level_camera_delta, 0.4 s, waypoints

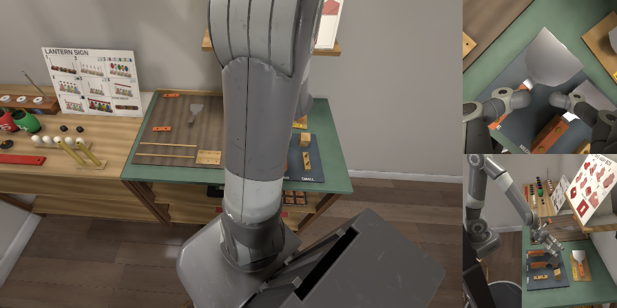R 126 660 540, -17 93 32, 80 -5 60, 24, tips 0 -24 158, 30 124 157, 0 22 160, -30 125 157. Base. Head -40 56. Camera 771, 0 83 56, 100 0 0

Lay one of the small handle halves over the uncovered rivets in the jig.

R355500539492470493501t500500500i500500500m500500500r500500500 B500500500
